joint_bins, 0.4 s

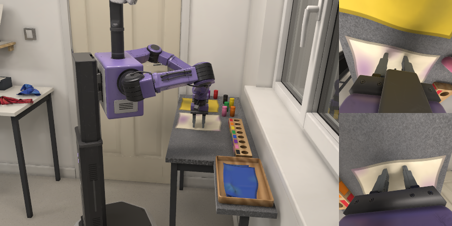R joints 103 15 58 92 -56 -73 26, 480 -29 820, 0 0 -100, -90 44 0, 40. L joints 98 27 62 80 79 80 -90, 568 144 820, 0 0 -100, 90 -44 0, 40. Torso joints 715. Base. Camera -254 -1511 1515, 33 87 -36, 94 -35 2

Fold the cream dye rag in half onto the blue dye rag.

127 128 127 128 127 129 128 108 126 127 128 126 128 126 128 109 128 128 128 128
